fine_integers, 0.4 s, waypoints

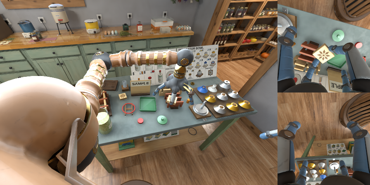R 584 -345 231, 0 0 -100, 0 100 0, 195, tips 0 -110 179, 109 0 179, 0 109 179, -109 0 179. L 631 181 148, 1 0 -100, -95 -30 -1, 53, tips 0 36 178, 120 0 175, 0 -36 179, -120 0 175. Base. Head 37 44. Camera 103 49 688, 57 44 -70, 61 -79 0
58415,-34529,23053,-1,-31384,-32,19540,0,-10959,17893,10937,2,17900,1,10939,17899,-10938,2,17899,63096,18106,14753,-25342,18500,-110,5275,0,3608,17837,11975,0,17510,3,-3627,17851,-11972,2,17512,0,0,0,6523,7680

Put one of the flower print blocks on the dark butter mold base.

58393,-34483,23061,-4,-31405,-1,19540,0,-10955,17894,10935,2,17900,1,10935,17900,-10935,2,17900,61188,26315,19908,-25565,18176,48,3814,0,2420,17367,11649,0,17628,19,-1854,17145,-11647,2,17629,10,-1,2,6520,7676
